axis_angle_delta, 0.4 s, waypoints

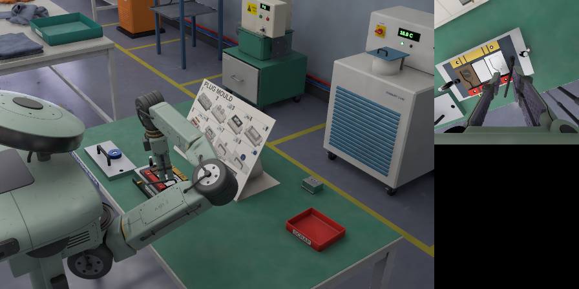R 557 214 122, 12 -5 -99, -39 -92 -1, 24. Base. Camera -38 -960 984, 48 72 -50, 83 -56 0

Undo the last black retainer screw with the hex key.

position: -0.4 -0.6 -1.2; rotation: 0.00 -0.34 -0.94 11.1
base: 0.0 0.0 0.0
